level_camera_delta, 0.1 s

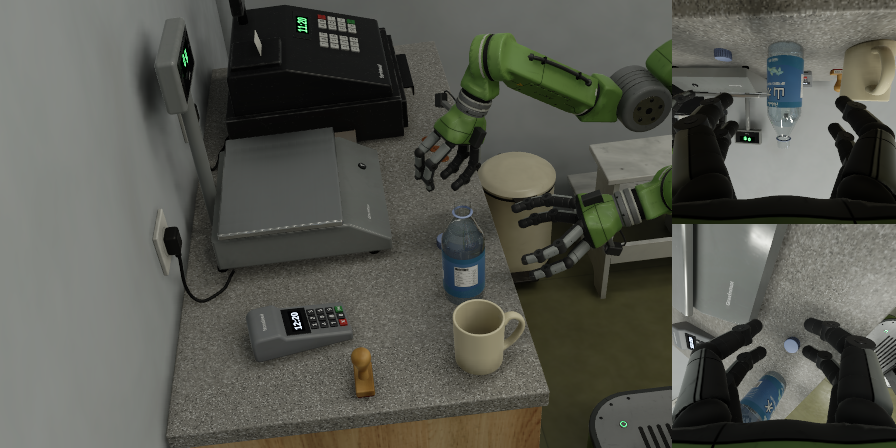R 88 919 1251, -41 91 -8, 79 40 47, 45, tips 18 -31 146, 18 30 146, -18 30 146, -18 -30 146. L 217 916 1053, -94 34 4, -5 0 -100, 114, tips 18 65 146, 18 -65 147, -18 -65 147, -18 65 147. Camera 1031, -7 62 78, 99 11 0

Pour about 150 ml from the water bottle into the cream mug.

R500500500500500500499t500501500i500500500m500500500r500500500 L482506501500500500501i500500500m500500500r500500500
